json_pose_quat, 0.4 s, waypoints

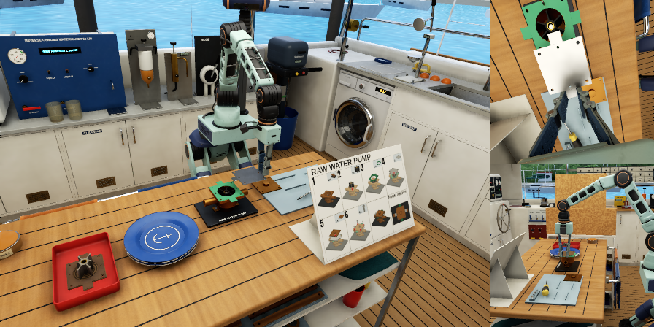R 536 -87 140, 0 1 -100, -100 0 0, 23. Base. Camera 1389 -648 745, -75 43 -50, 47 88 5
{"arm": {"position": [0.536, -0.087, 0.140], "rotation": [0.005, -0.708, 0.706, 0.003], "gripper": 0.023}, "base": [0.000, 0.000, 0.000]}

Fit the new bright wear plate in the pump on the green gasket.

{"arm": {"position": [0.545, -0.175, 0.126], "rotation": [0.003, -0.708, 0.706, -0.001], "gripper": 0.000}}
